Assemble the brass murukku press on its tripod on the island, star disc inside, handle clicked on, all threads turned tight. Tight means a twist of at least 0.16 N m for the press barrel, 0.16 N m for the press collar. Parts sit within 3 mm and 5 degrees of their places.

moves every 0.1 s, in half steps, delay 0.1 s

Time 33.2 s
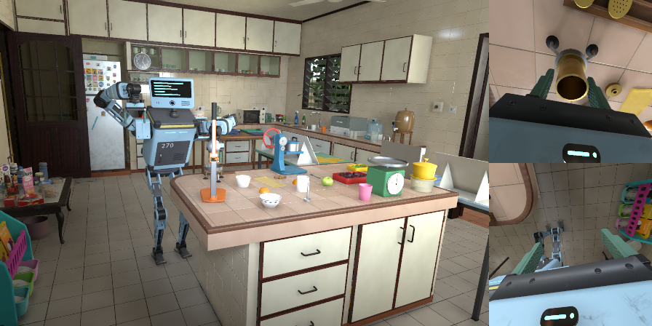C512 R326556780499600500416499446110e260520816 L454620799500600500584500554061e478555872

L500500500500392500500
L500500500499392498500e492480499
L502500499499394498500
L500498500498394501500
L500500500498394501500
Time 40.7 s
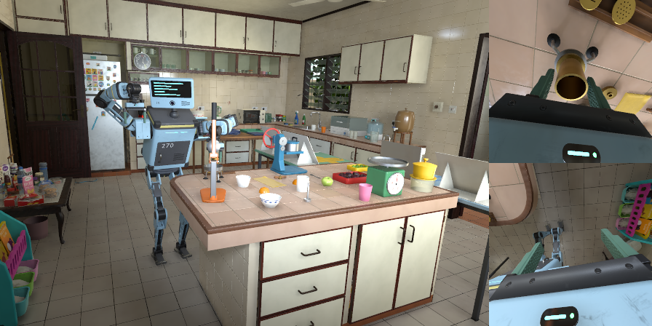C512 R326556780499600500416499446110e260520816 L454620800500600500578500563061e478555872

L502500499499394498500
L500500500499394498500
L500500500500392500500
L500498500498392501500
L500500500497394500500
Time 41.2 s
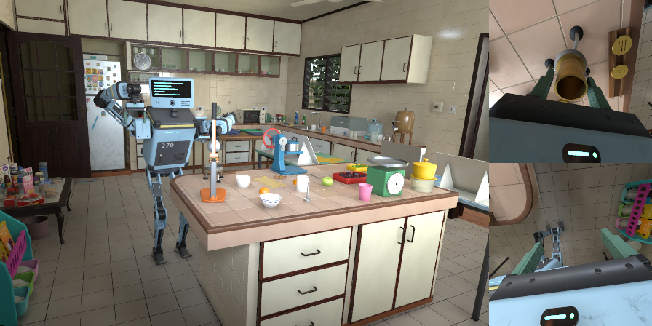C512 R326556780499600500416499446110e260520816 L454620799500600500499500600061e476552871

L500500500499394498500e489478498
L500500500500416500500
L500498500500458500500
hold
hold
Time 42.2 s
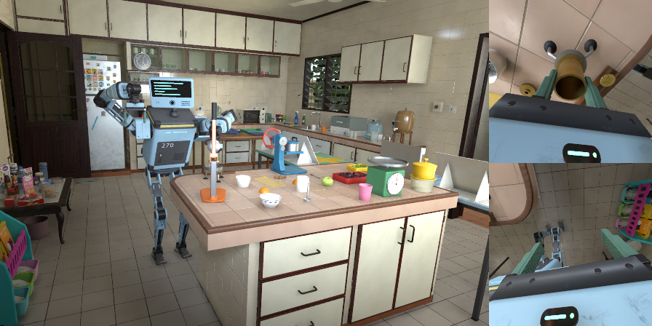C512 R326556780499600500416499446110e260520816 L454620799500600500437500578050e475548871

hold
L502500499500522500500
L502500499500562500500
L502500499500592500500
L502500499500602500500
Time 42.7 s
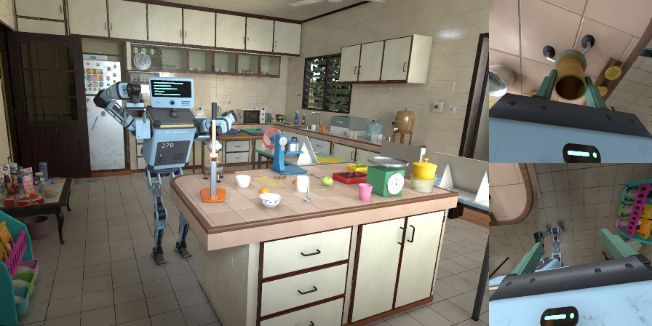C512 R326556780499600500416499446110e260520816 L454620800500600500462500593050e475549871

L502500499501604502500
L502500499503604500500e504514499
L502500499503604500500
L502500499503602500500
L502500499503602500500
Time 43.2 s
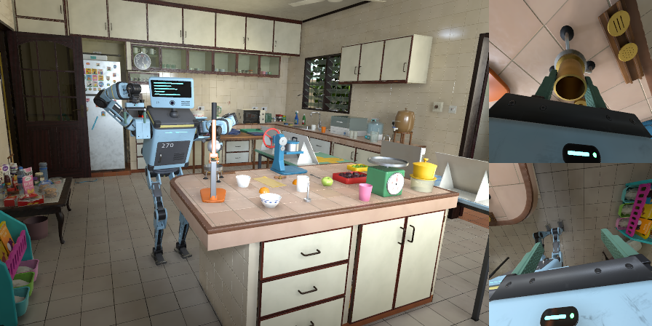C512 R326556780499600500416499446110e260520816 L454620800500600499554500584050e478553872

L500500497503604500500e502510499
L500500497502604499500
L500500497502604499500
L500502497502604499500
L499502496502604499500
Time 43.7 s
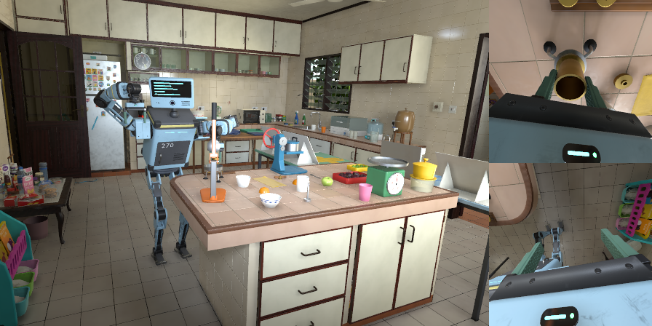C512 R326556780499600499416499446110e260520816 L454620800500600500600500495050e479558872

L499502496502602499500e498508494
L498502497502602499500
L498502497502604499500
L498502497500604500500
L498502497500604500500e499508496
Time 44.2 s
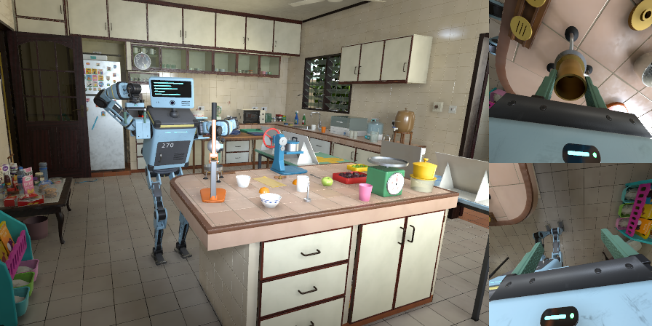C512 R326556780499600500416499446110e260520816 L454620800500600500555500416050e480561872

L496502498500604500500
L496502498501604502500
L496502498501604502500
L496502498501594502500e499504498
L496502498501576502500
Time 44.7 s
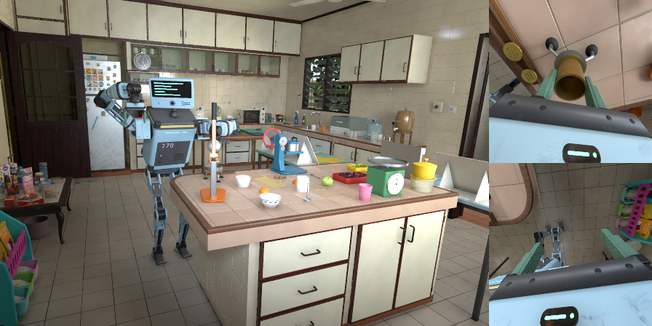C512 R326556780499600499416499446110e260520816 L454620800501600500474500404050e480563872

L497502500503564500500
L497502500503560500500
L497502500502564499500
L497500500503562500500
L497500500503548500500
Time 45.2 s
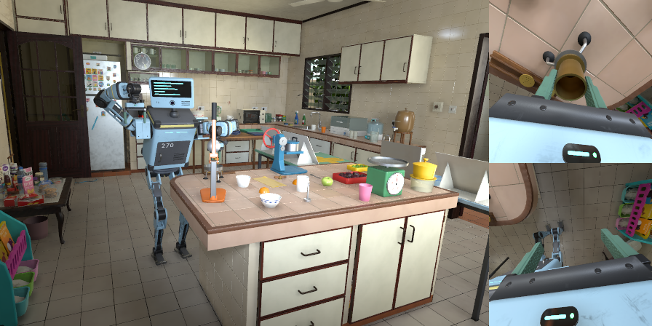C512 R326556780499600500416499446110e260520816 L454621800500600499423500436050e481564872

L497500500503526500500
hold
hold
L497500500502506499518
hold
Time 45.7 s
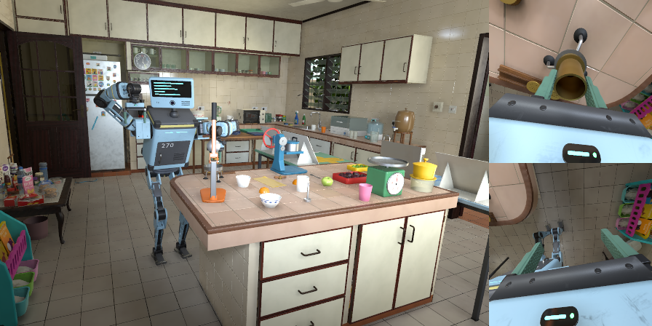C512 R326556780499600500416499446110e260520816 L454621800500600500417500444056e481565872

hold
hold
hold
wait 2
R510508507500500500497 L500482500500500500503
R523518521 L500460500500500500509
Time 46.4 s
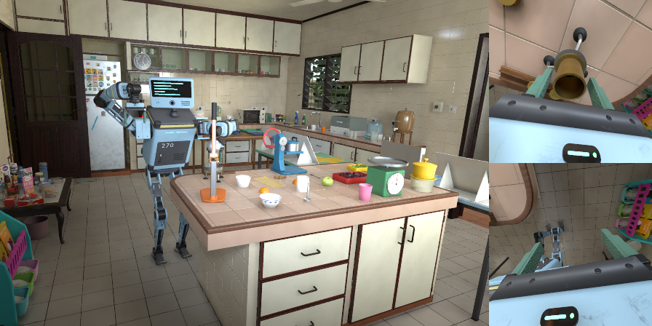C512 R326556780499600500416499446110e260520816 L454620800500600501416501445069e480564871

R536530533500500500489 L500432503
R548540542500500500482 L498418511500496500500e497456512
R556546546e521496482 L494420536500490500500
R558546549500500497493e523504471 L491432566500484500500
R556544546e526502471 L489444583500480500500
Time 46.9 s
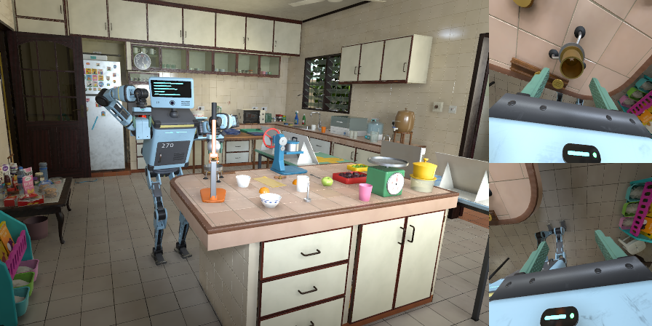C512 R338566790499600499416499446083e265518813 L453602805501600500419501441078e482554878

R548538542e526502471 L487450591500478500503
R535528531e523504473 L487454594501476502500
R523518518e514504482 L486456592501476502500
R510508507e507504490 L484456593501476502500
R502502503502500499497 L485456595501478502500
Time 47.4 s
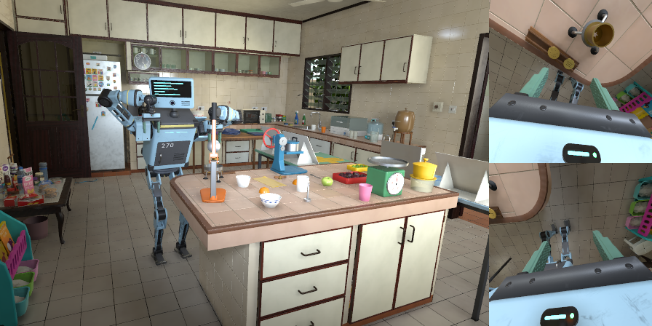C512 R348574799500600500416500446082e270518808 L449589829500600499433500426081e488548896

L487456594501478502500
L486456592503476500500
L487458587502478499500e503480565
L488462578500480500500e501484562
L491472559501486502500e500492544
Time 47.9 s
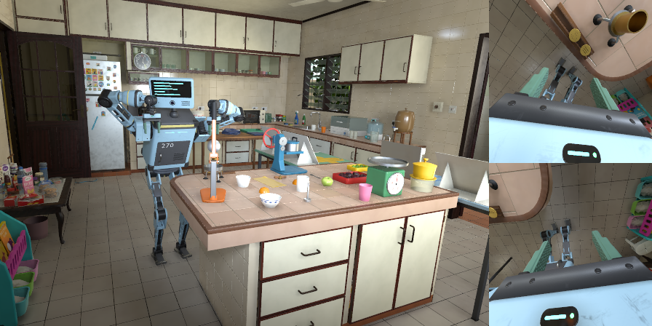C512 R348574799500600501416500446079e270519807 L446578851501600499448500415081e490544911

L494484536501492502500
L497492517503496500500
hold
hold
hold
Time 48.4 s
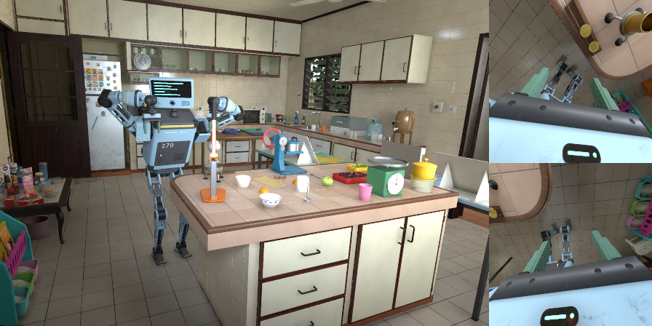C512 R348574799500600500416500446079e270519808 L445574860500600500455500411081e490543917

hold
B500498498
B500494493
B500489487
B500484482
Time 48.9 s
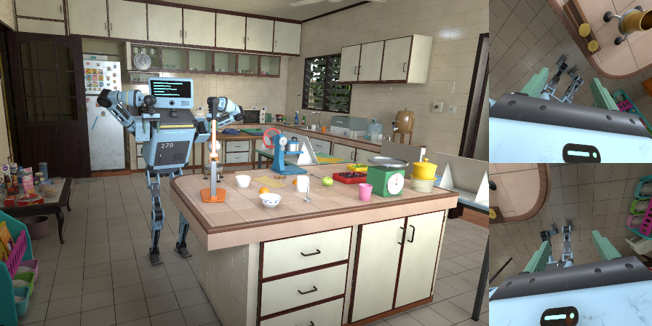C512 R345574798500600500415500447079e268519808 L443574859500600500453500412081e489543916

B500480478
B500476474
B500473470
B500470467
B500468464
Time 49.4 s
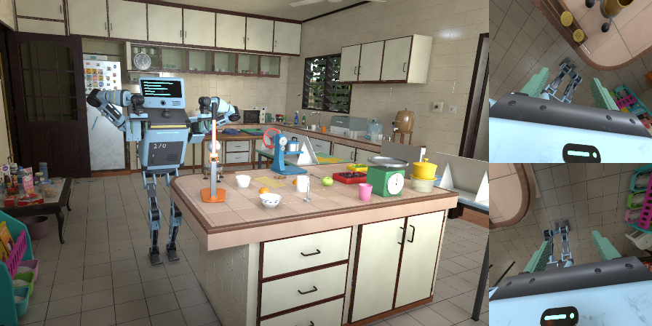C512 R322574792500600500410500457079e246519810 L426574842500600500444500417081e477543893

B500466461
L500500500 B500464459
B500462458
B500462458
B500463458
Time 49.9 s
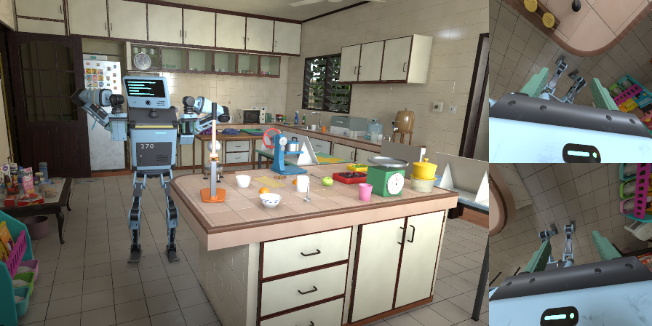C512 R288574788500600500404500471079e216519818 L398574821500600500432501427081e458543864

B500463458
B500464459
B500466462
B500468465
B500470467
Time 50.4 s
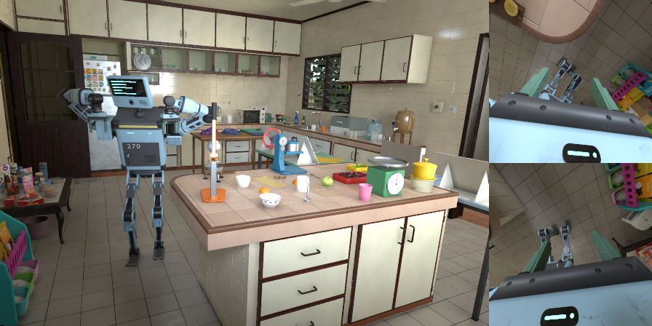C512 R258574789500600500401501484079e193519827 L372574806501600500423501437081e439543843

B500474470
B500478474
B500482479
B500485484
B500490489
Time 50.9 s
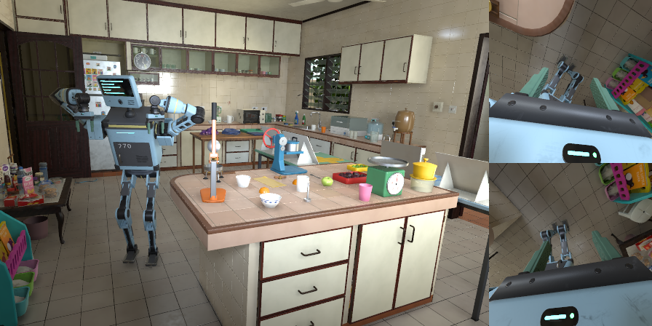C512 R237574793500600500400501494079e175519837 L352574799501600500417501445081e421543827

B500494494
B501498498
B506499500
B513499500
B520497500
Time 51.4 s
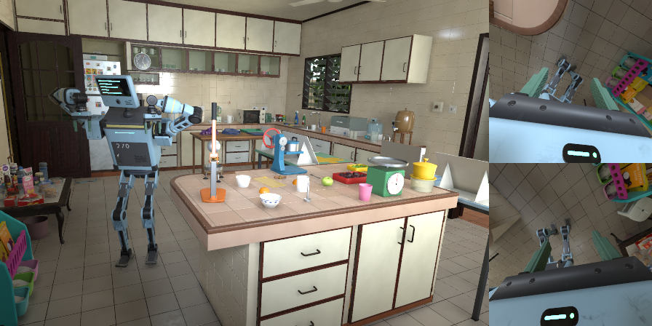C512 R234574792500600500400500496079e171519837 L349574796500600500416500446081e416543822

B527496500
B534495500
B540495500
B545494500
B550493500
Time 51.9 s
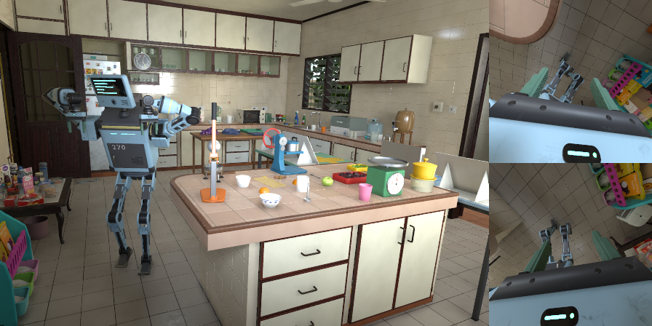C512 R232574772500600500400500496079e169519818 L347574776500600500416500446081e414543803

B556492499
B560492499
B563491500
B567491500
B569490500
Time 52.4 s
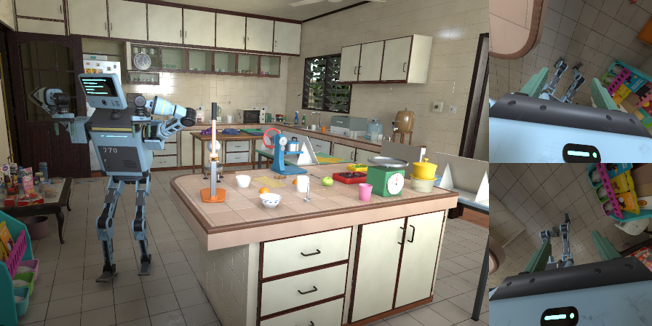C512 R228574739500600500400500496079e166519785 L343574743500600500416500446081e411543769

B571490500
B572490500
B572490499
B571490499
B570491500
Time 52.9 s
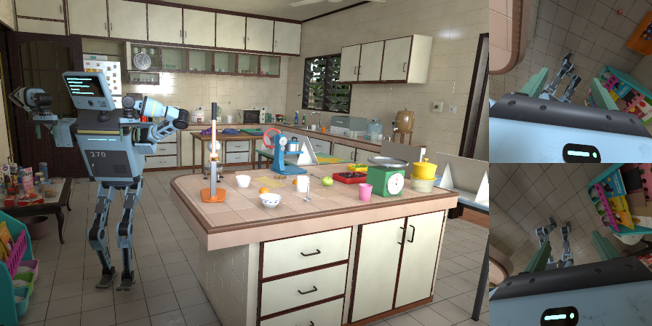C512 R224574700500600500400500496079e161519747 L339574704500600500416500446081e407543730

B569491500
B567491500
B563491500
B559492500
B555493500
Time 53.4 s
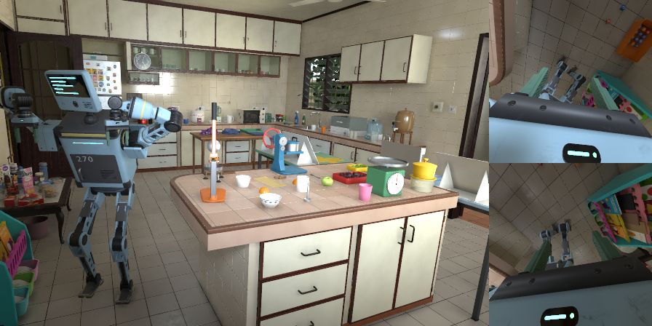C512 R220574664500600500400500496079e158519711 L335574668500600500416501446081e403543695

B550493500
B544494500
B539495500
B533495500
B526496499
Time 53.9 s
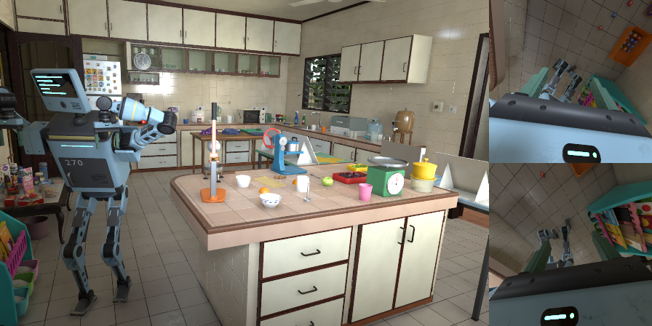C512 R218574641500600500400500496079e155519688 L333574645500600500416501446081e401543671

B519497499
B512499500
hold
B505502503
B511505507
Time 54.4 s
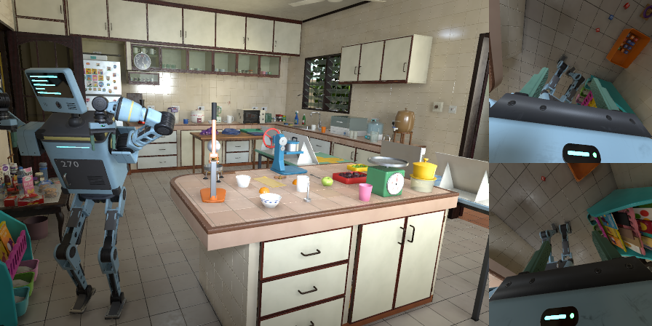C512 R218574635500600500400500496079e155519682 L333574639500600500416501446081e400543666

B520509512
B529513517
B537517521
B544521526
B550524529
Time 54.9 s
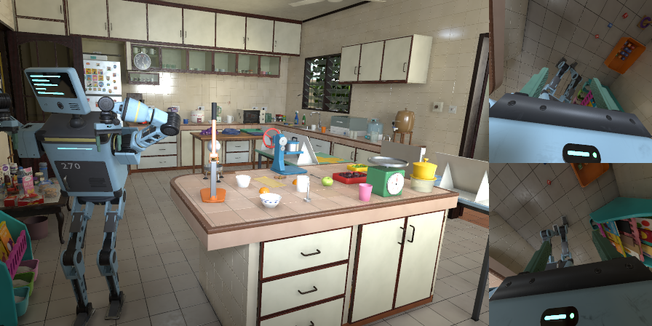C512 R232574616500600500401500489079e167519657 L347574628501600500420500440081e413543658

B554526532
B558528535
B561530537
B562531537
B562531537
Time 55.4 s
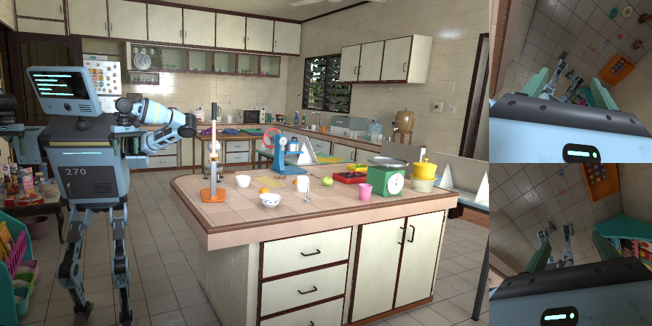C512 R264574580500600500403500476079e194519614 L376574607500600500428500430081e437543647

B561530537
B558529536
B555527533
B550524530
B545521527
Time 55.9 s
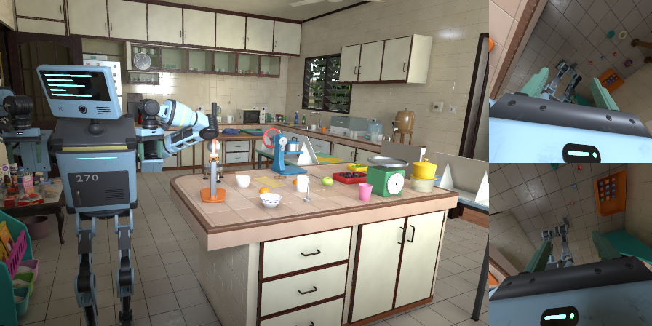C512 R300574551500600501407500464079e225519575 L408574592500600500438500422081e463543639

B538518523
B531515519
B523511514
B514506509
hold
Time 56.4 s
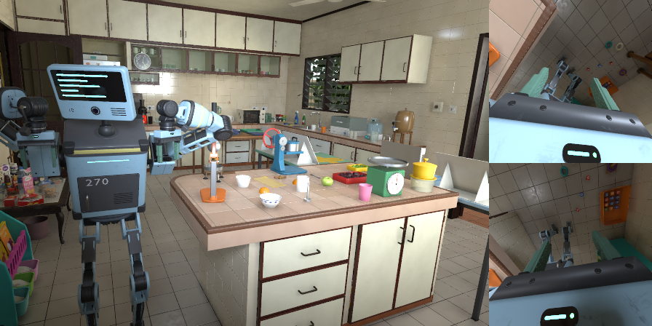C512 R319574538500600501409500458079e243519557 L424574586500600501443500418081e476543636

hold
hold
hold
hold
hold
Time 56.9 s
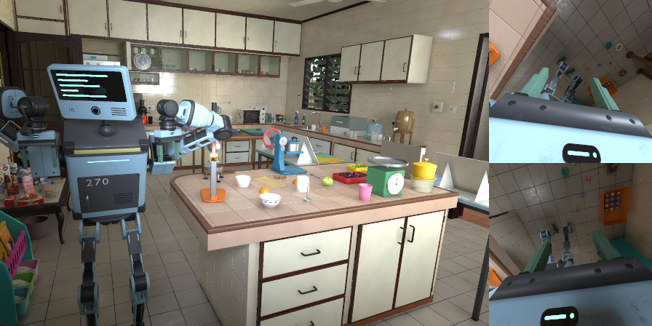C512 R319574538500600500409500458079e243519557 L423574586500600500443500418081e475543637

hold
hold
B501500500
B505500501
B510500503
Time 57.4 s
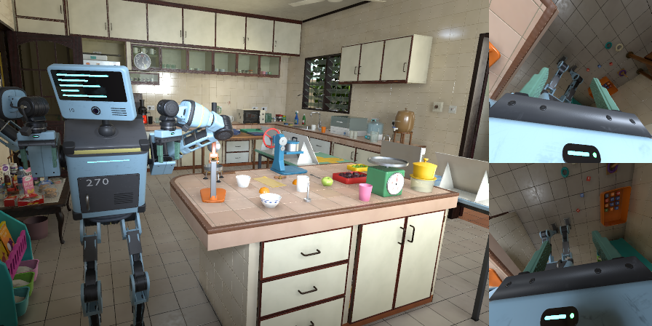C512 R319574538500600500409500458079e243519556 L423574586500600500443500418081e476543636

B516500504
B522500506
B528501507
B533501508
B537501509
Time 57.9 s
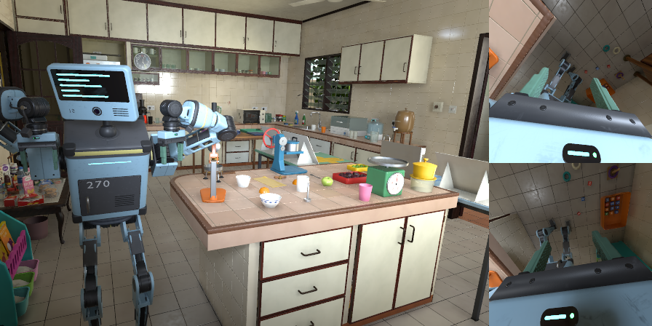C512 R327574526500600500410500456079e251519543 L430574576500600500445500416081e481543628

B542501511
B547501512
B551501513
B554501514
B558501515
